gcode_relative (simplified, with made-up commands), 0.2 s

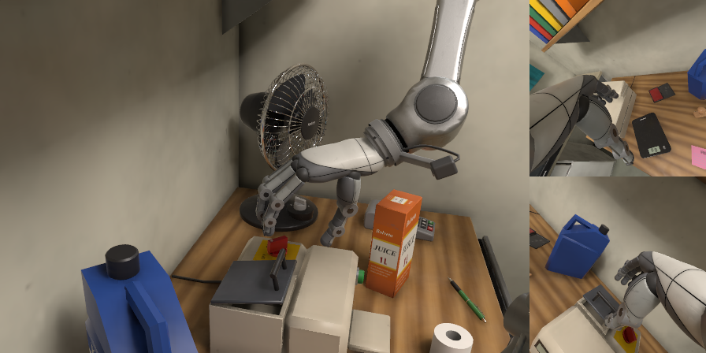R 533 -471 194, 29 -14 -95, 88 -35 32, 70, tips 12 8 134, 25 94 135, 6 94 135, -11 95 131. L 649 -65 395, 0 0 -100, -100 0 0, 104, tips 9 10 133, 25 -112 135, 6 -113 135, -11 -113 131. Camera 844 -12 507, -45 -80 -39, -88 48 2

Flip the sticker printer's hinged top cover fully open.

T1 G91 G1 X11.5 Y-0.8 Z-26.2 A-0.6 B-2.5 C-3.4 S70.7
T2 G91 G1 X0.0 Y1.3 Z0.3
